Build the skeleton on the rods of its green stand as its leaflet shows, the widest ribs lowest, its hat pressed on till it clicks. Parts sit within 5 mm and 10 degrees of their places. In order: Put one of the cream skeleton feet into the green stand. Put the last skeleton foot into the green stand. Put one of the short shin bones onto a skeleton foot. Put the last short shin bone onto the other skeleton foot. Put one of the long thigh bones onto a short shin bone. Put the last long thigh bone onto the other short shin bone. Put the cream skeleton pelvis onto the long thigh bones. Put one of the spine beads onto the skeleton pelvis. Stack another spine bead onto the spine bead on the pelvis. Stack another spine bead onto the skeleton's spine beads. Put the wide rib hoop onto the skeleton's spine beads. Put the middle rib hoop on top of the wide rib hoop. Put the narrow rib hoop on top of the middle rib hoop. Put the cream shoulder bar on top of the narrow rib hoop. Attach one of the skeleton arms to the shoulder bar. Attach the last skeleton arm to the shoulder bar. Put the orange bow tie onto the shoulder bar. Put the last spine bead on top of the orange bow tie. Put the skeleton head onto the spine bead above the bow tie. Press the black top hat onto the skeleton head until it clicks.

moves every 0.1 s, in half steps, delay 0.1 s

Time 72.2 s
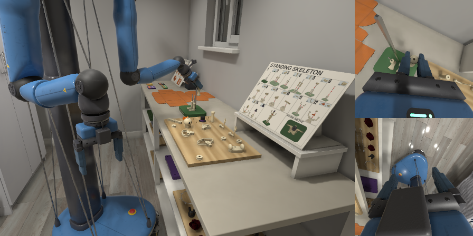C521 R445588376500600500426500432094e377541415 L534572579561568540554500416022e440543501

hold
hold
L497500506
L491500513
L486500519
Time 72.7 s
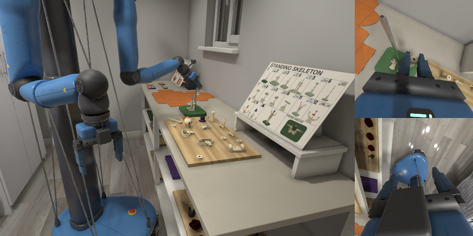C521 R445588376500600500426500432094e377541415 L533572580561568540554500416022e440543502

L482500526
L482500526
L484502522
L489504515
L493508509
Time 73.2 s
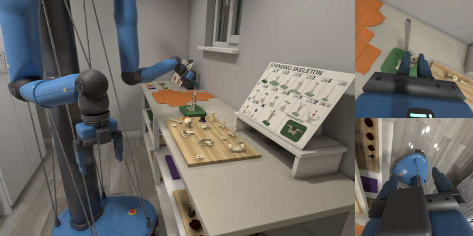C521 R445588376500600500426500432094e376541415 L529573586561568540554500416022e441543503

L496512502
L498512500
L500508500
L500506500
hold
